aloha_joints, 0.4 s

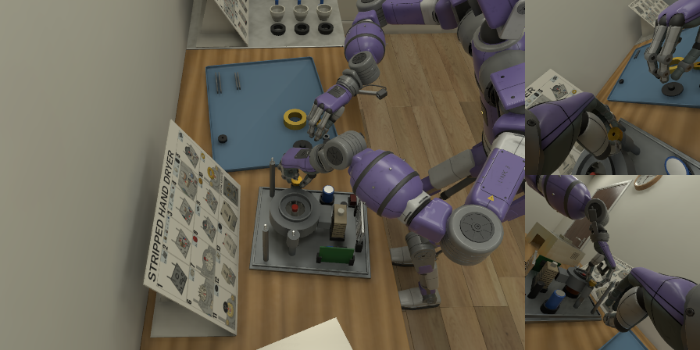R joints 88 45 -82 129 5 -41 64, 478 39 131, 40 41 -82, 58 58 57, 12, tips 15 33 124, 23 60 126, 6 60 126, -10 41 66. L joints 93 60 -66 112 65 -57 18, 540 181 116, 6 -1 -100, -83 55 -5, 18, tips 14 -30 124, 24 -64 125, 7 -63 125, -10 -43 56. Torso joints 393. Base. Camera 611 904 1027, 1 -63 -78, -100 0 -1
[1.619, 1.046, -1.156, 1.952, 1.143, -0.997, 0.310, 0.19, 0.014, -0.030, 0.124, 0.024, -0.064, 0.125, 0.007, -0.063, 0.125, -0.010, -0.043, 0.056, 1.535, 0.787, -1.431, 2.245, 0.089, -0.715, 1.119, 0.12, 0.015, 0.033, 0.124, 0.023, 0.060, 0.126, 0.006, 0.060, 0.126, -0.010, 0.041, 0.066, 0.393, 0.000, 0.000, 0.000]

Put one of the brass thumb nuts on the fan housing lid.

[1.618, 1.049, -1.155, 1.942, 1.174, -0.980, 0.256, 0.24, 0.014, -0.028, 0.124, 0.024, -0.067, 0.125, 0.006, -0.066, 0.125, -0.010, -0.044, 0.056, 1.535, 0.787, -1.431, 2.245, 0.089, -0.716, 1.119, 0.13, 0.015, 0.033, 0.124, 0.023, 0.060, 0.126, 0.006, 0.060, 0.126, -0.010, 0.041, 0.066, 0.393, 0.000, 0.000, 0.000]
